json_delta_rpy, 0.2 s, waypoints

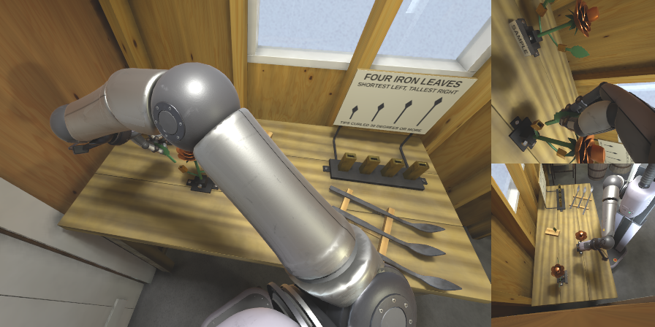R 549 -30 1027, -25 -33 -91, 78 -63 1, 0, tips 13 32 104, 19 42 105, 5 44 105, -8 36 47. Base. Head -31 53. Camera 115 -38 1442, 52 -31 -80, -51 -86 0

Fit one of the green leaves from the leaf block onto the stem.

{"arm": {"position": {"x": -0.9, "y": -2.4, "z": -6.7}, "rotation": {"roll": -1.0, "pitch": -0.8, "yaw": -2.5}, "thumb": {"thumb_x": 2.6, "thumb_y": 12.5, "thumb_z": -4.2}, "index": {"index_x": -0.9, "index_y": -3.0, "index_z": -2.2}, "middle": {"middle_x": -0.2, "middle_y": -4.1, "middle_z": -2.3}, "ring": {"ring_x": 0.0, "ring_y": -0.4, "ring_z": 0.4}}}
